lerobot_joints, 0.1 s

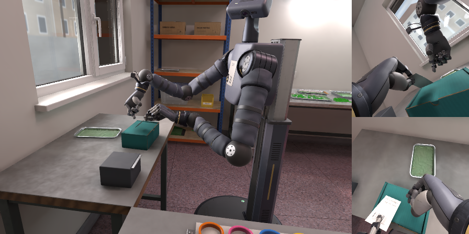R joints 48 12 -40 85 43 -88 70, 588 7 122, -28 56 -78, 88 -17 -44, 0, tips 21 44 80, 17 48 124, 6 43 74, -10 40 66, -23 39 59. L joints 14 28 -59 117 -70 -64 84, 516 79 139, 88 2 -47, -47 0 -88, 0, tips 15 -42 123, 18 -53 125, 6 -45 63, -10 -43 56, -22 -42 51. Torso joints 678. Base. Camera 368 1098 467, 1 -95 -30, -100 -2 2
{"right_j1.pos": 48.3, "right_j2.pos": 11.5, "right_j3.pos": -39.5, "right_j4.pos": 85.1, "right_j5.pos": 42.6, "right_j6.pos": -88.1, "right_j7.pos": 69.5, "right_grip.pos": 0, "right_thumb_x.pos": 20.9, "right_thumb_y.pos": 44.2, "right_thumb_z.pos": 80.1, "right_index_x.pos": 17.2, "right_index_y.pos": 47.6, "right_index_z.pos": 124.5, "right_middle_x.pos": 6.3, "right_middle_y.pos": 43.5, "right_middle_z.pos": 74.2, "right_ring_x.pos": -10.1, "right_ring_y.pos": 40.0, "right_ring_z.pos": 66.2, "right_little_x.pos": -22.7, "right_little_y.pos": 38.7, "right_little_z.pos": 59.3, "left_j1.pos": 13.6, "left_j2.pos": 27.7, "left_j3.pos": -59.1, "left_j4.pos": 116.9, "left_j5.pos": -70.1, "left_j6.pos": -64.1, "left_j7.pos": 84.4, "left_grip.pos": 0, "left_thumb_x.pos": 15.5, "left_thumb_y.pos": -42.3, "left_thumb_z.pos": 123.4, "left_index_x.pos": 17.7, "left_index_y.pos": -52.7, "left_index_z.pos": 125.4, "left_middle_x.pos": 6.3, "left_middle_y.pos": -45.5, "left_middle_z.pos": 62.8, "left_ring_x.pos": -10.5, "left_ring_y.pos": -43.0, "left_ring_z.pos": 55.7, "left_little_x.pos": -22.1, "left_little_y.pos": -41.6, "left_little_z.pos": 51.2, "t1.pos": 677.8, "forward.pos": 0.0, "left.pos": 0.0, "turn_left.pos": 0.0}

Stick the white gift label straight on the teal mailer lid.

{"right_j1.pos": 48.3, "right_j2.pos": 11.5, "right_j3.pos": -39.5, "right_j4.pos": 85.0, "right_j5.pos": 42.6, "right_j6.pos": -88.1, "right_j7.pos": 69.5, "right_grip.pos": 0, "right_thumb_x.pos": 21.2, "right_thumb_y.pos": 44.7, "right_thumb_z.pos": 80.5, "right_index_x.pos": 17.2, "right_index_y.pos": 47.2, "right_index_z.pos": 124.5, "right_middle_x.pos": 6.2, "right_middle_y.pos": 42.8, "right_middle_z.pos": 74.4, "right_ring_x.pos": -10.2, "right_ring_y.pos": 40.1, "right_ring_z.pos": 65.7, "right_little_x.pos": -22.7, "right_little_y.pos": 38.7, "right_little_z.pos": 59.3, "left_j1.pos": 15.8, "left_j2.pos": 21.8, "left_j3.pos": -61.2, "left_j4.pos": 113.4, "left_j5.pos": -69.4, "left_j6.pos": -65.2, "left_j7.pos": 82.1, "left_grip.pos": 0, "left_thumb_x.pos": 16.6, "left_thumb_y.pos": -49.3, "left_thumb_z.pos": 120.7, "left_index_x.pos": 18.8, "left_index_y.pos": -41.9, "left_index_z.pos": 121.1, "left_middle_x.pos": 6.3, "left_middle_y.pos": -45.5, "left_middle_z.pos": 62.7, "left_ring_x.pos": -10.7, "left_ring_y.pos": -43.3, "left_ring_z.pos": 55.4, "left_little_x.pos": -21.5, "left_little_y.pos": -41.0, "left_little_z.pos": 51.9, "t1.pos": 678.0, "forward.pos": 0.0, "left.pos": 0.0, "turn_left.pos": 0.0}
